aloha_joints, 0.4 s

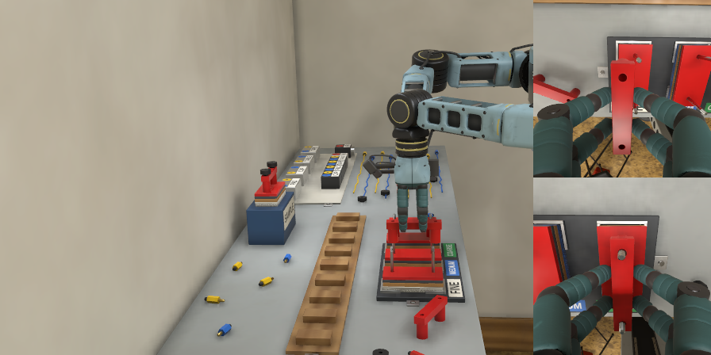R joints 94 -3 -106 84 -84 74 -4, 392 101 83, 0 0 -100, 1 -100 0, 19, tips 19 -17 131, 19 18 131, -19 18 131, -19 -17 131. L joints 69 83 -66 121 -91 93 -53, 392 342 153, 0 0 -100, 0 -100 0, 14, tips 19 15 130, 19 -15 130, -19 -15 131, -19 15 131. Torso joints 740. Base. Camera 393 1740 596, 19 -95 -24, -98 -18 -6
[1.199, 1.441, -1.159, 2.110, -1.589, 1.629, -0.916, 0.13, 0.019, 0.015, 0.130, 0.019, -0.015, 0.130, -0.019, -0.015, 0.131, -0.019, 0.015, 0.131, 1.649, -0.057, -1.846, 1.472, -1.465, 1.295, -0.074, 0.17, 0.019, -0.017, 0.131, 0.019, 0.018, 0.131, -0.019, 0.018, 0.131, -0.019, -0.017, 0.131, 0.740, 0.000, 0.000, 0.000]

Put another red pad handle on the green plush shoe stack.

[1.194, 1.427, -1.162, 2.102, -1.602, 1.624, -0.912, 0.00, 0.019, 0.002, 0.126, 0.019, 0.010, 0.117, -0.019, 0.010, 0.118, -0.019, -0.011, 0.117, 1.746, 0.143, -1.793, 1.688, -1.421, 1.351, -0.069, 0.23, 0.019, -0.021, 0.131, 0.019, 0.021, 0.131, -0.019, 0.021, 0.131, -0.019, -0.022, 0.131, 0.740, 0.000, 0.000, 0.000]
